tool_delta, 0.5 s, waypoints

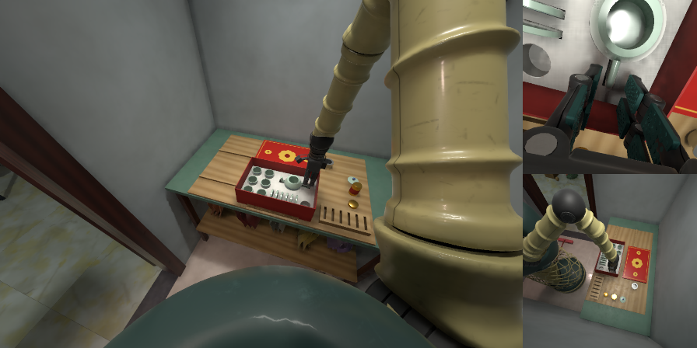R 227 616 548, 0 100 0, 31 0 95, 30. Base. Head -14 47. Camera 732, 0 73 69, 100 0 0

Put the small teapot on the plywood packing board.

R500500533500500500500 B500500500 E501500
